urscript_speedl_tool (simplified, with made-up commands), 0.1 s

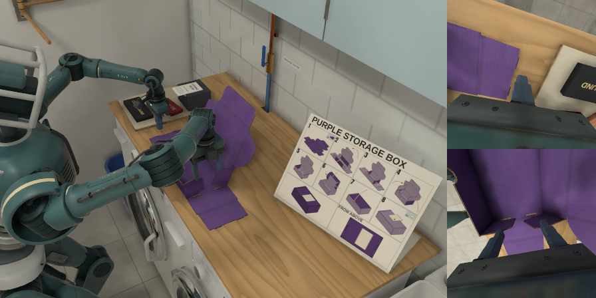R -52 889 1032, 4 100 3, 86 -5 51, 75. L -255 945 1371, 0 100 0, -52 0 85, 0. Base. Camera 980, 0 61 79, 100 0 0

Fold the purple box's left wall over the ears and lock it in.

right: speedl(in_tool([-0.003, -0.014, -0.020, 0.00, -0.01, 0.17]), a=5)
right: rq_move(99)
left: speedl(in_tool([0.000, 0.000, 0.000, 0.00, 0.00, 0.00]), a=5)
left: rq_move(254)
set_base([0.000, 0.000, 0.00])
